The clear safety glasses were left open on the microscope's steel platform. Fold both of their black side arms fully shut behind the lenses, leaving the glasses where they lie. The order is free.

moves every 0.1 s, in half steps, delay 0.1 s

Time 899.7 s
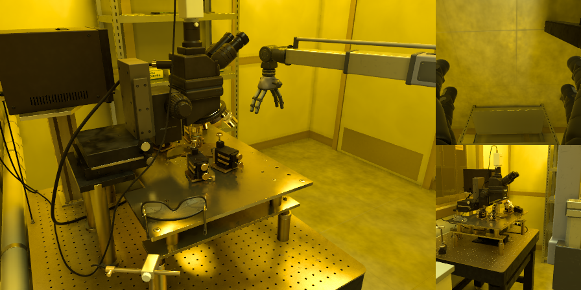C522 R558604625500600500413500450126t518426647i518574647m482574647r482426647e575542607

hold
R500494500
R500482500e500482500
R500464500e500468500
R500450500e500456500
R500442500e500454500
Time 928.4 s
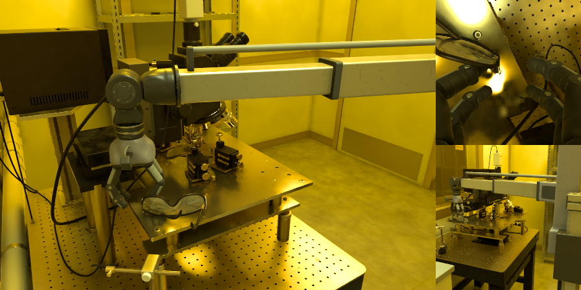C522 R454593412500600500401500490041t518472646i518529647m482529647r482471647e478532416

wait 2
Rt500498501
hold
Rt500497501
R499502502
R502502504
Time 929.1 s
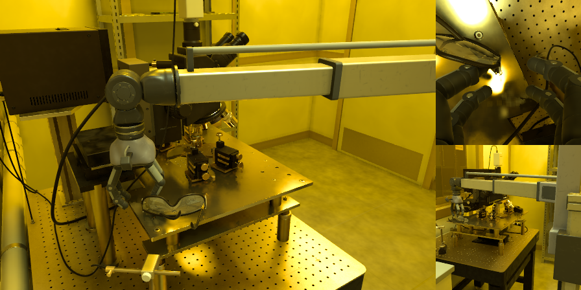C522 R454593412501600500401501490041t519472646i518529647m482529646r482471647e478532416

R504502508t499497502
R504502508t499496502
R502502510
R501502508
R499502510t500495502
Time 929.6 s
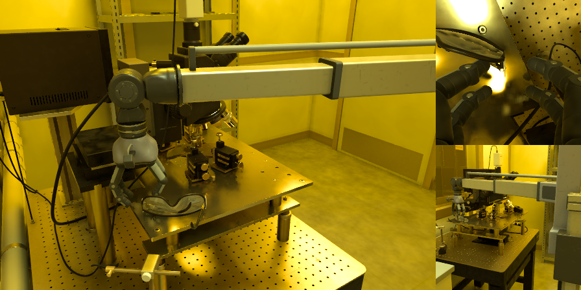C522 R455593414501600499401501490041t518472646i518529647m482529646r482471647e479532418

R499502510
R499502510
R501502508t500499500
R502498510t500502499
R499500510t500503499
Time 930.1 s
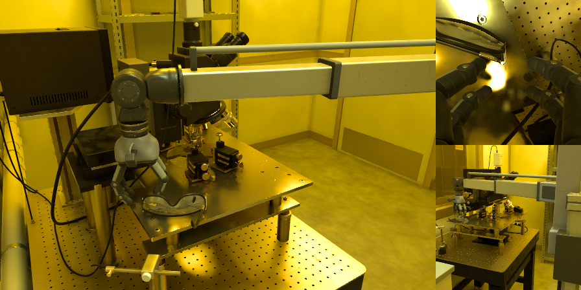C522 R455593416500600500401500490044t518469648i518529647m482529646r482471647e480532421

R496500507
hold
hold
hold
R500502500
hold
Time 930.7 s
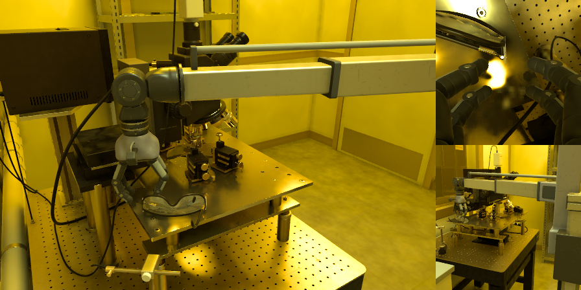C522 R455593417500600500401500490042t518471647i518529647m482529646r482471647e480532421

hold
R500496500
R500490500
R500490500
hold
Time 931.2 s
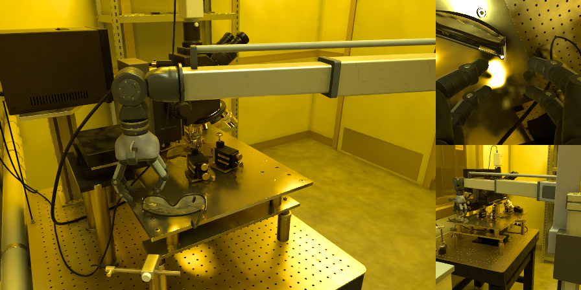C522 R455592417500600500401500490042t518471647i518529647m482529646r482471647e480530421

hold
R503500490
R508500481
R509500476
R508500478
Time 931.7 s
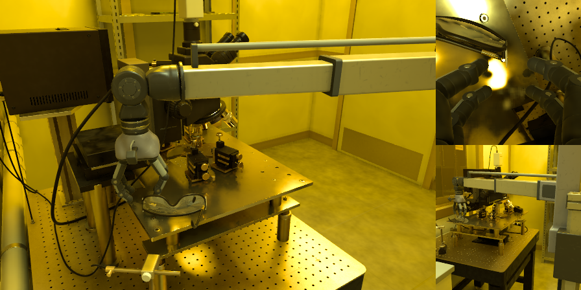C522 R456592415500600500401500490042t518471647i518529647m482529646r482471647e481530419

R506500487
hold
hold
hold
R500502500
R500508500
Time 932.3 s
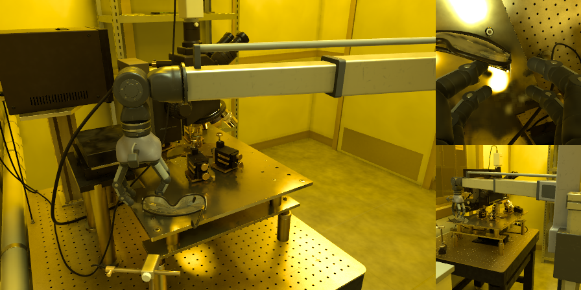C522 R457592412500600500401500490042t518471647i518529647m482529646r482471647e482531417

R500510500
R500508500
Rt500499500
hold
hold
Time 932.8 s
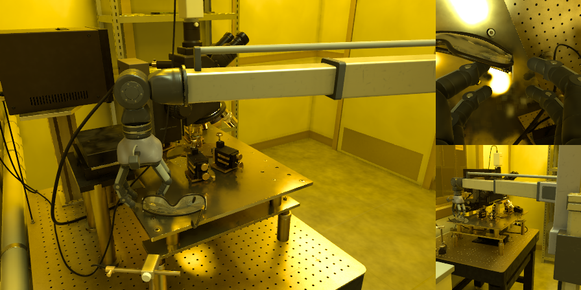C522 R457593413501600500401501490041t518472646i518529647m482529646r482471647e481532417

Rt500498501
hold
R497502503t500498502
R496502507
R497502510t500497502
R497504510
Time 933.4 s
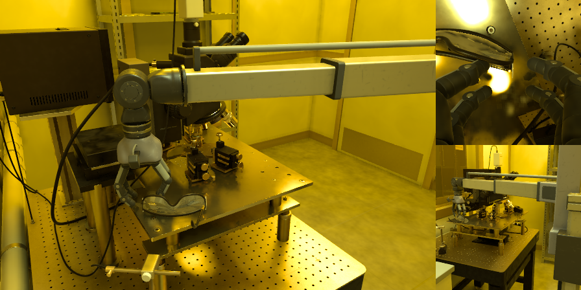C522 R457593414501600500401501490041t518472646i518529647m482529646r482471647e481532418

R497504510
R495504509
R495504509
R496504507
R496504505
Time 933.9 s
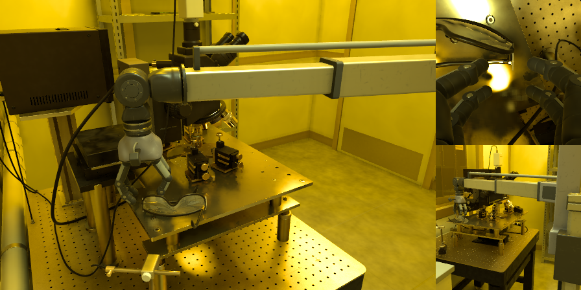C522 R457593416501600499401501490042t518471646i518529647m482529646r482471647e481532421

hold
hold
hold
R496498502
R496484502e507482498
R497470500t500499501e507468498
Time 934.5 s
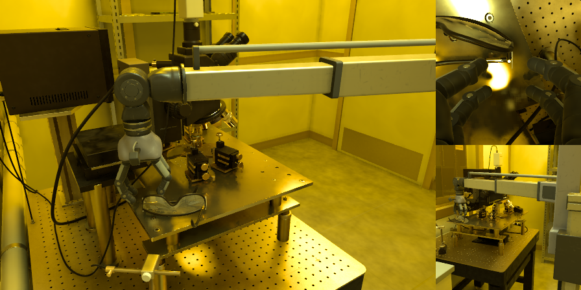C522 R456592417501600500401501490044t518469648i518529647m482529646r482471647e481530421

R503460500t500501500e505460497
R503464500t500502499e504466498
R498482499e501480498
R498496499
hold
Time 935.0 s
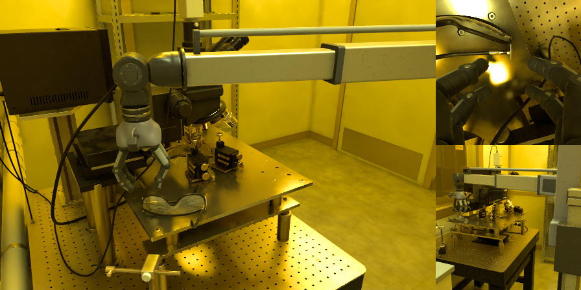C522 R457586416500600500401500490042t518471647i518529647m482529646r482471647e481524421

hold
hold
R500500503493500502500t500495500i500505500m500505501r500495500
R502498504485500503500t500490500i500510500m500511501r500489500
R505496507476504503500t500485500i500515500m500515500r500485500
R508492506471510504500t500483500i500518500m500518500r500482500
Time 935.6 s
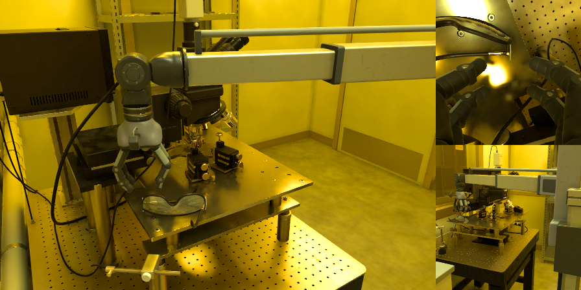C522 R457585417498600493401498490054t518464647i518535647m482535647r482465647e483524427

R516490500472516502500t500482500i500519500m500519500r500481500
R524490494476522501500t500482500i500519500m500519500r500481500
R527490489481528497500r500487499
R529492485484530494500i500507499m500507499
R528494482488532493500
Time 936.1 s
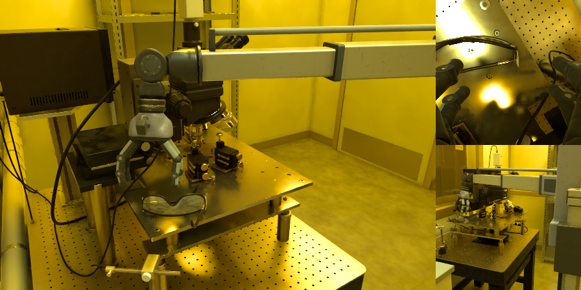C522 R462583415494596472401496510105t518439647i518560647m482560647r482440647e492524435

R531496482492532491500
R532496480493532489500
R534498479493534489500
R531500479496532489500
R531502479499532489500
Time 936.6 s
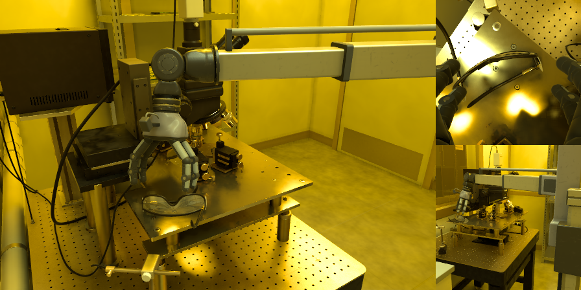C522 R470582409493594467408507539107t518438647i518561646m482561647r482439647e500524432

R529502478502532488500
R531504476505532488500
R531506476507532488500
R529506478509530489500
R528508476513528490500
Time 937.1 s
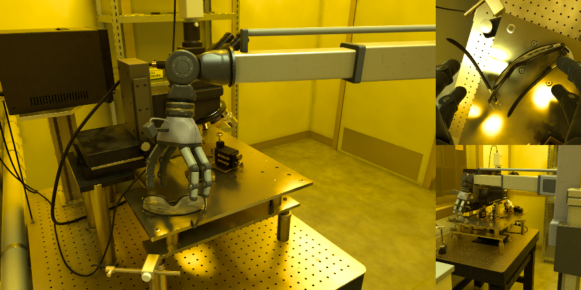C522 R477583404494596472423513562107t518438647i518561646m482561647r482439647e506524425

R523510475519526490500
R517510477526520491500
R510508482529512493500
R505504488526506493500
R502502491519502496500
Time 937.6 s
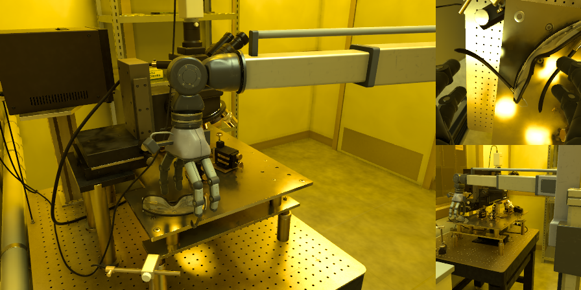C522 R483586398498600494439504579107t518438647i518561646m482561647r482439647e508524407

hold
hold
hold
R502500501500494500500t500498500i500502500m500502500r500498500
R503500503500490500500
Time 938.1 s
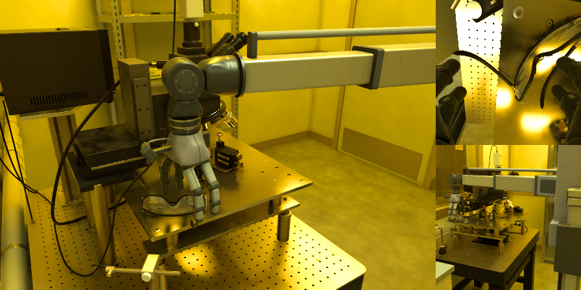C522 R483586398500600500439500579107t518438647i518561646m482561647r482439647e508524404

R503500503500492500500i500502500m500502500r500498500
hold
hold
hold
R500510500e498510499
R500524500e498524499
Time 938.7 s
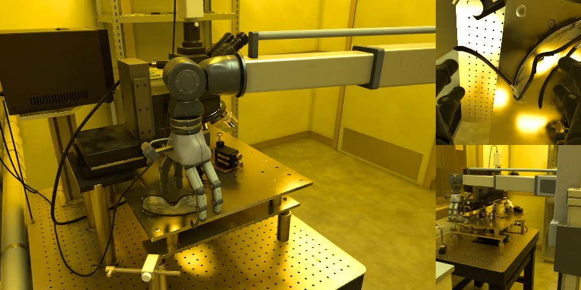C522 R484586398500600500436500576111t518436647i518563646m482563647r482437647e508525405

R500534500e498532499
R500530500e498530499
hold
hold
hold
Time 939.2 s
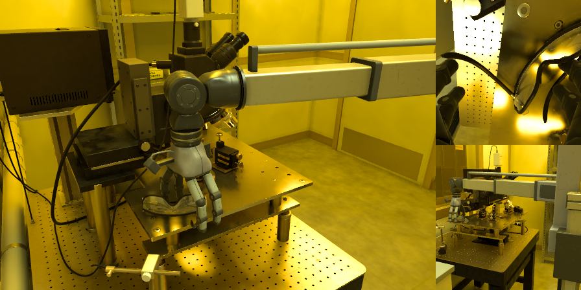C522 R484592398500600500436500576111t518436647i518563646m482563647r482437647e508530405

R498500499t500504500i500496501m500496501r500504501
R497500497t500505500i500493501m500494501r500506501
R495500496500502500500i500496500m500496500r500504500
R494500498500506500500i500496501m500496501r500504501
R494500498500508500500t500499499i500500499m500500499r500500499
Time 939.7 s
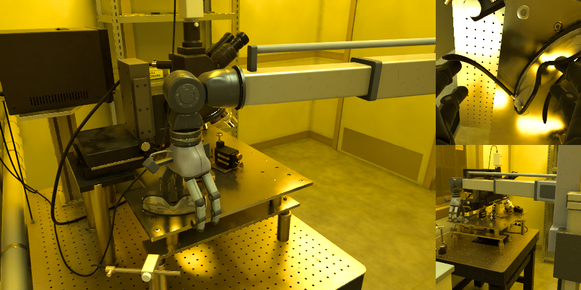C522 R483592398500600500436500577101t518441647i518558647m482559647r482441647e507530404

R494500498500510500500t500502500i500496500m500497500r500503500
R493500499500510500500t500503500i500497499m500498499
R493500499500512500500t500505500i500496500m500496500r500504500
R494500500500510500500t500504500i500496500m500496500r500504500
R494500500500510500500t500503500i500495500m500496500
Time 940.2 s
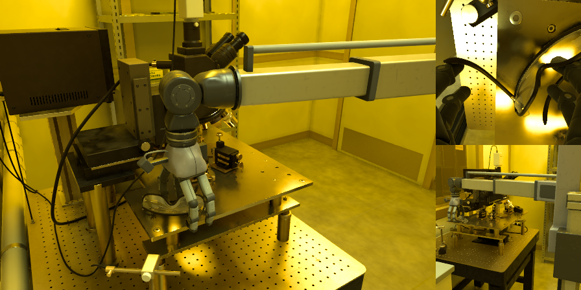C522 R481592397500600500444500583094t518444647i518554647m482555647r482445647e506530404

R494500500500510500500t500503500m500496500r500504500
R493500499500510500500t500503500i500495500m500496500r500504500
R493500499500510500500t500503500m500495500r500504500
R494500500500510500500t500503500i500495500r500504500
R494500500500510500500t500504500i500496500m500495500r500504500
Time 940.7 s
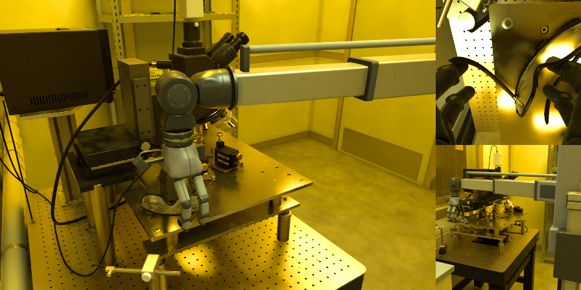C522 R480592397500600500452500588084t518449647i518548647m482549647r482450647e504530404

R496500499500510500500t500506500i500495500m500495500r500504500
R496500499500510500500t500504500i500496500m500495500r500504500
R494500500500510500500t500505500i500495500m500495500r500504500
R494500500500510500500t500503500i500496500m500496500r500504500
R494500500500512500500t500505500i500495500m500495500r500505500
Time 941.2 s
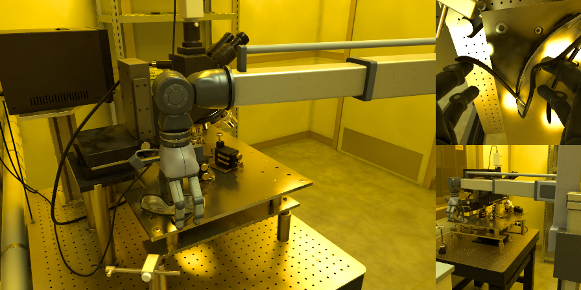C522 R478592397500600500460500592071t518455647i518542647m482542647r482456647e502530404

R496500502500512500500t500505500i500495500m500496500r500505500
R496500502500510500500t500505500r500505500
R497500500500508500500t500501500i500498500r500502500
Rt500504500i500494499m500493499r500506499
R500500500500500500500i500494499
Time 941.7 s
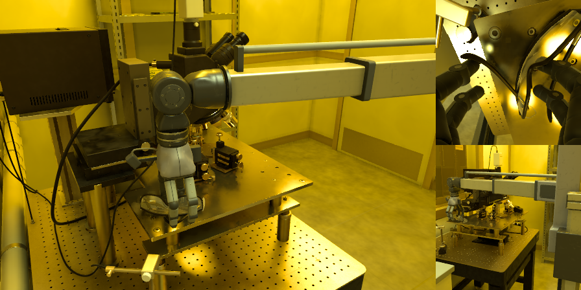C522 R477592398500600500469500595061t518460647i518538647m482538647r482461647e501530404

Rr500505499
Rt500504500i500498500m500498500r500503500
Rt500502499i500500501m500501500r500501500
Rt500501499i500501500r500499500
R501500498t500499500i500502500m500503500r500498500
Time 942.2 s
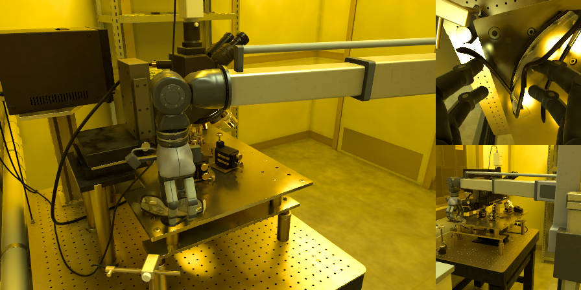C522 R477592398500600500468500595051t518466646i518533646m482532646r482467646e501530404

R503500497500502500500t500497500i500504500m500505500r500496500
Rt500496501i500505501m500505501r500495501
R500500500500498500500t500497501r500496501
R497500500500496500500t500496500i500505500m500505500r500495500
R497500500500494500500t500498500i500503500m500503500r500497500
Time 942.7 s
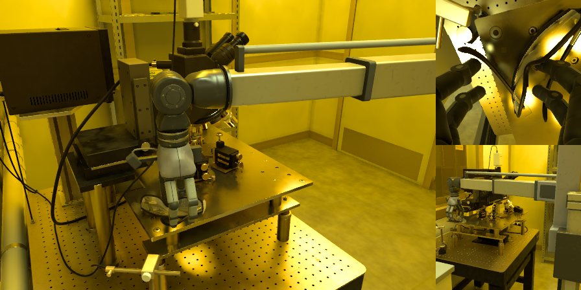C522 R477592397500600500468500595060t518461647i518538647m482538647r482462647e502530404

R497500500500494500500t500495500i500505500m500505500r500495500
R496500502500494500500t500498500i500503500m500502500r500498500
R494500500500494500500t500495500i500506500m500505500r500495500
R494500500500494500500t500498500i500503500m500503500r500497500
R494500500500494500500t500494500i500506500m500506500r500494500
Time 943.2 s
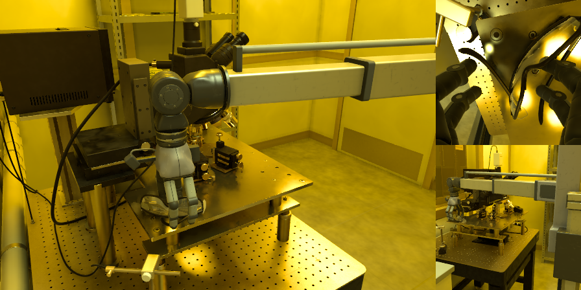C522 R476592397500600500463500593072t518456647i518544647m482543647r482457647e500530404

R494500500500494500500t500498500i500502500m500503500r500497500
R494500500500494500500t500494500i500506500m500506500r500494500
R493500499500494500500t500498500i500502500m500503500r500497500
R493500499500494500500t500497500i500503500m500503500r500497500
R494500498t500502500i500498500m500499500r500502500
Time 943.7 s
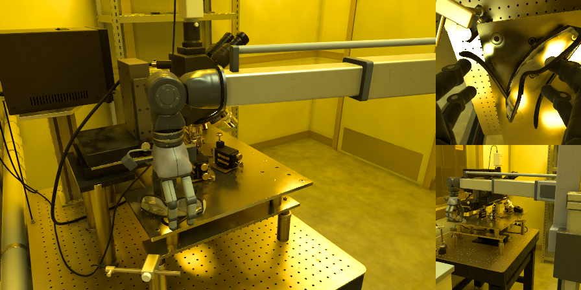C522 R475592397500600500458500591083t518451647i518549647m482549647r482451647e499530404

R496500499500500500500t500505500i500495500m500494500r500506500
R497500500500504500500t500503500i500499500m500498500r500502500
R496500502500506500500t500501500i500499500m500499500r500501500
R496500502500506500500t500503500i500496500m500496500r500504500
R496500502500506500500t500499500i500498500m500498500r500502500
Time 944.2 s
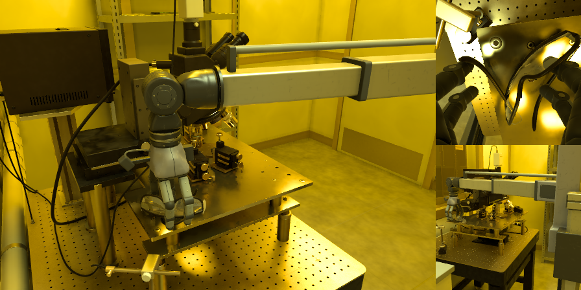C522 R474592397500600500459500591077t518454647i518547647m482547647r482453647e498530404

R496500502500506500500t500503500i500496500m500495500r500505500
R496500502500506500500t500504500i500496500m500496500r500504500
R495500503500508500500t500504500i500496500m500495500r500505500
R496500502500508500500t500505500i500495500m500495500r500505500
R496500502500506500500t500505500i500495500m500495500r500505500
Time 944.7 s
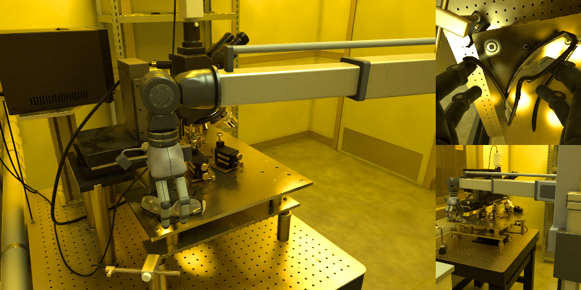C522 R472592398500600500465500594068t518458647i518542647m482540647r482460647e497530404

R496500502500506500500t500505500i500495500m500495500r500505500
R496500502500506500500t500505500i500495500m500495500r500505500
R496500502500506500500t500505500i500495500m500495500r500505500
R496500502500506500500t500505500i500495500m500495500r500505500
R496500502500508500500t500505500i500494500m500495500r500504500
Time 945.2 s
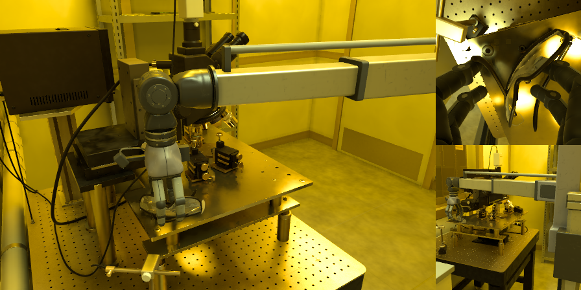C522 R471592399500600500471500596054t518466647i518535647m482534647r482467647e495530405

R497500503500508500500t500503499i500496499m500496499r500504499
R497500503500508500500t500504499i500493499m500494499r500507499
R496500505500510500500t500505500m500496500r500505500
R496500505500510500500i500495500m500496500r500504500
R496500505500510500500t500504500i500495500m500496500r500504500
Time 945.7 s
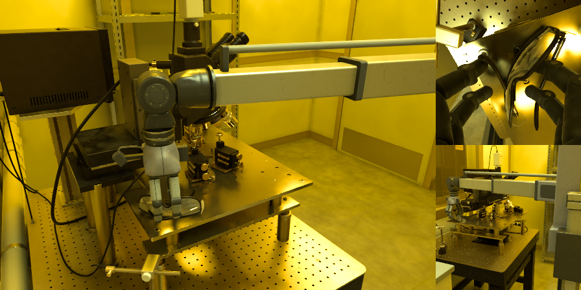C522 R470592400500600500479500598039t518472646i518528646m482527646r482474646e495530406

R497500503500510500500t500505500i500496500m500496500r500504500
R497500503500512500500t500502499r500503499
R497500503500512500500t500504499i500495499m500495499r500505499
R497500503500512500500t500504500i500496500m500497500r500504500
R497500503500514500500t500503501i500496500m500496500r500503501
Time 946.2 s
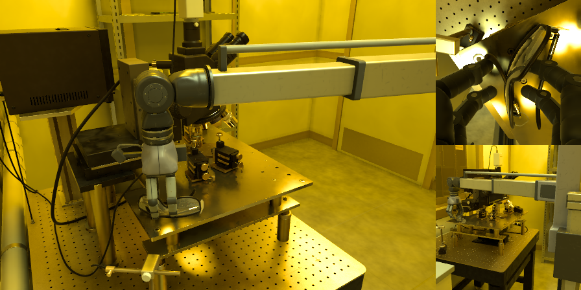C522 R470592401500600500489500599029t518477646i518522646m482521646r482479646e494530407

R497500503500514500500t500503501i500496501m500497501r500503501
R497500503500514500500t500504500i500496500m500496500r500504500
R497500503502516501500t500505500i500495500m500496500r500505500
R497500503502520501500t500505500i500495500m500495500r500505500
R499500502500522500500t500505500i500495500m500496500r500504500
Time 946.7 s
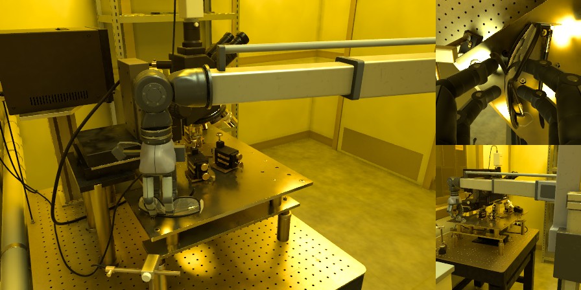C522 R469592401500600500503500600017t518484647i518516647m482516646r482484646e493530407

R497500500500526500500t500505500i500495500m500496500r500505500
R496500499500528500500t500505500i500495500m500495500r500505500
R497500497500518500500t500505500i500495500r500505500
Rt500505500i500494500m500495500r500505500
Rt500505500i500494500m500495500r500505500
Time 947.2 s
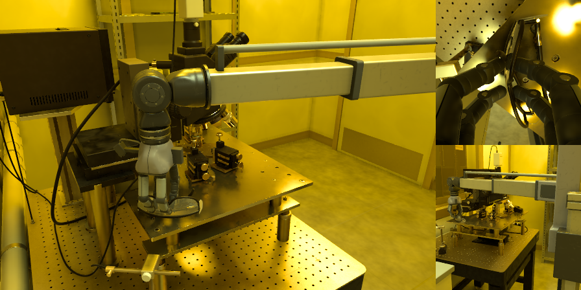C522 R468592401500600500522500598004t518491647i518510647m482511647r482491647e493530407

Rt500502499i500496498m500497499r500503499
R504502498500496500500t500503497i500494496m500495497r500505497
R508502496500490500500
R511500493500482500500t500504498m500496498
R515498492500474500500i500496499
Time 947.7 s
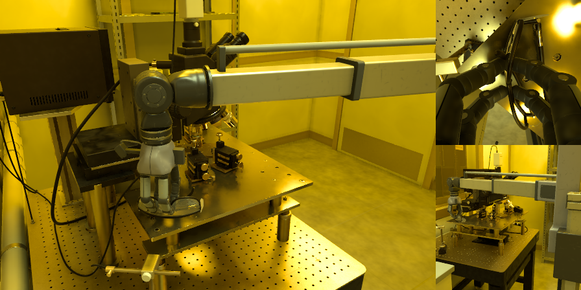C522 R470592401500600500515500599002t518491646i518509646m482509646r482492646e494530406

R516500490500472500500
R516500490500472500500
R514500493500478500500
R508500496500484500500
R504500498
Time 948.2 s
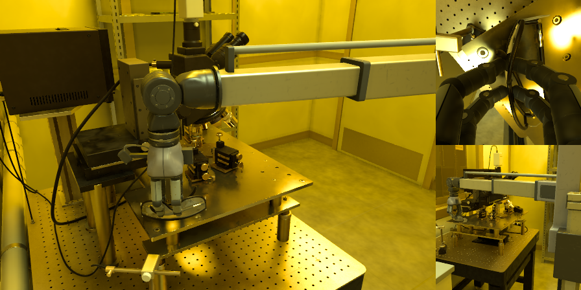C522 R473592398500600500494500600002t518492646i518509647m482509646r482492646e498530404

Rt500502499m500497499r500503499
Rt500501500i500499500m500499500r500501500
Rt500499500i500501500m500501500r500499500
Rt500499500i500502500m500501500r500499500
Rt500498500i500502500m500502500r500498500
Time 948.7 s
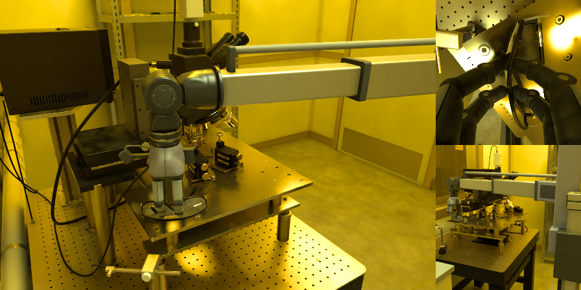C522 R474592398500600500493500600004t518490647i518511647m482511646r482491647e498530404

Rt500497500i500503500m500503500r500497500
Rt500494500i500506500m500506500r500494500
Rt500489500i500511500m500511500r500489500
Rt500485500i500515500m500515500r500484500
Rt500483500i500517500m500518500r500481500
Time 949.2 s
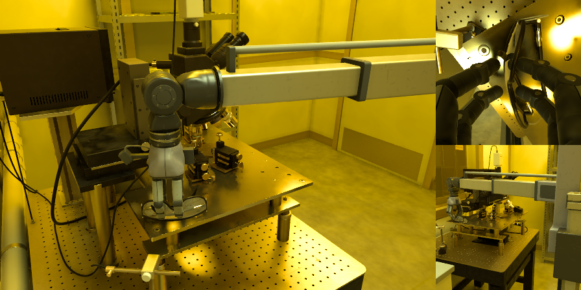C522 R474592398500600500493500600026t518479647i518521647m482521646r482480647e498530404

Rt500482500i500518500m500519500r500481500
Rt500482500i500519500m500520500r500481500
Rt500487500m500513500r500486500
hold
hold
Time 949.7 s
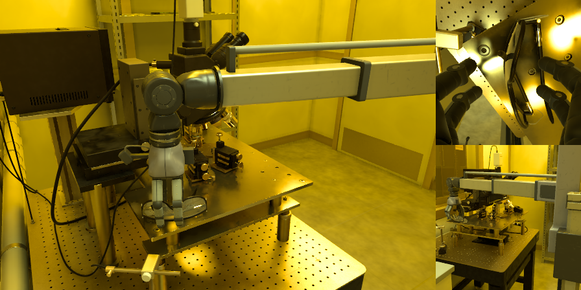C522 R474592398500600500493500600072t518456647i518544647m482544647r482456647e498530404

hold
Rm500501500
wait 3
R500500497502506501500
R500498497503512503500
R500498494505518504500
R501500493505526504500
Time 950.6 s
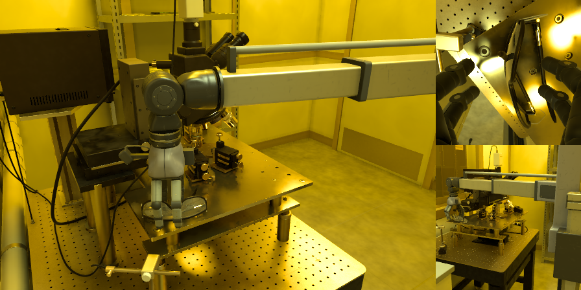C522 R473592398499600502499498600073t518455647i518545647m482545647r482455647e499530403

R501500493505528504500
R502500494503530503500
R502500494500530503500
R504500495500530503500
R503500497497530503500
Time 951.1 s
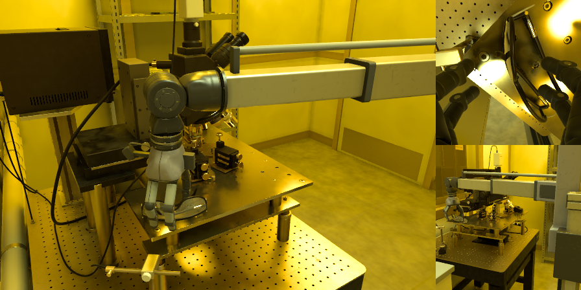C522 R474592396497600505525496597074t518455647i518545647m482545647r482455647e500530400

R503500497496528502500
R503500500494522500500
R503500500496516499500
R500500500496508499500
hold
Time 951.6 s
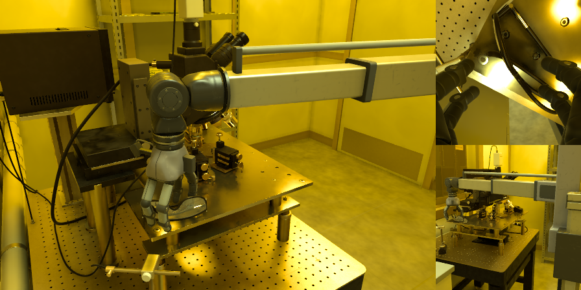C522 R474592396497600502545499589074t518455647i518545647m482545647r482455647e500530401

R500500500500500500500
hold
hold
R497500500500498500500
R496500502500496500500
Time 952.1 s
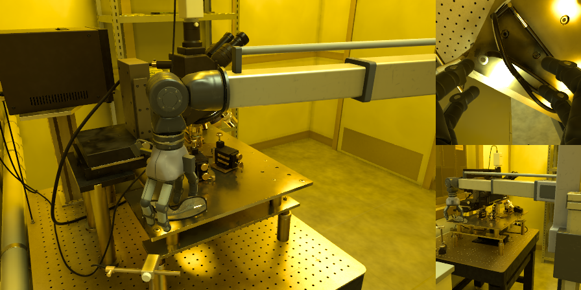C522 R474592396497600502545500589074t518455647i518545647m482545647r482455647e500530401

R496500502500496500500
hold
R500500500
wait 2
R500504500
R500508500
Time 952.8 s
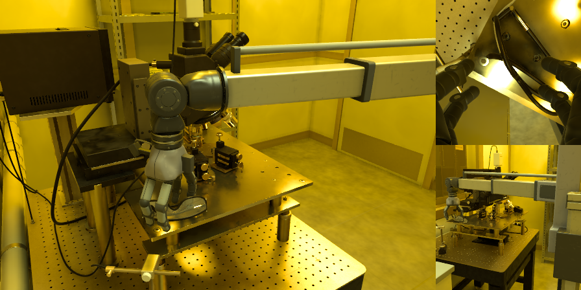C522 R474592396497600502543500590074t518455647i518545647m482545647r482455647e500530402

R500508500
hold
hold
hold
R497502503
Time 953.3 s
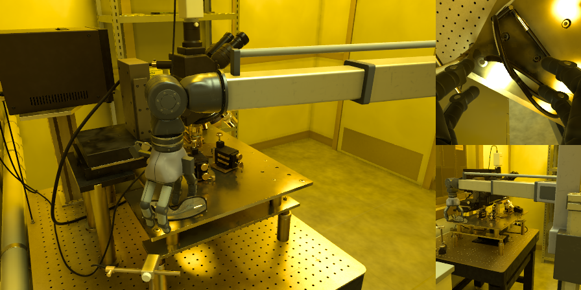C522 R474593396497600502543499590074t518455647i518545647m482544646r482455647e500531401

R496502505m500501501
R496502507m500502501
R496502507
R496502507
R496502507
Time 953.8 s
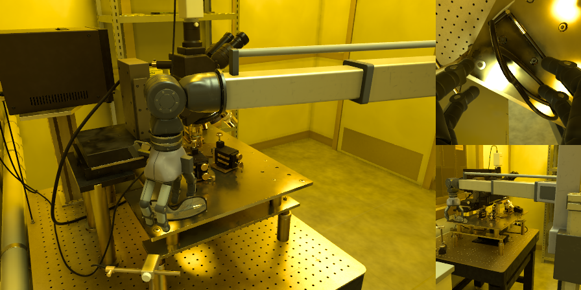C522 R473593398497600502543499590074t518455647i518545647m482545646r482455647e499531403

R496502507
R498502509
R498502509m500501502
R498502509m500500502
hold
